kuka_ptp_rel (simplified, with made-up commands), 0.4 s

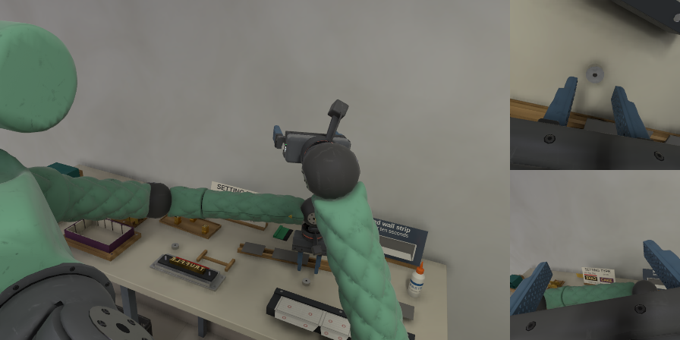R joints 45 25 -15 141 -127 73 23, 619 -70 592, 64 77 -7, 76 -64 -5, 110. L joints 59 24 -68 87 -119 96 90, 829 29 68, 0 0 -100, -56 83 0, 42. Torso joints 767. Camera 24 -534 859, 63 65 -43, 73 -68 4

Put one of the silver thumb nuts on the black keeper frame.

R: PTP_REL {A1 -0.04, A2 0.02, A3 0.03, A4 -0.05, A5 0.04, A6 -0.05, A7 -0.05}
L: PTP_REL {A1 -0.05, A2 -0.36, A3 -0.12, A4 -0.72, A5 -0.01, A6 -0.14, A7 -0.09}
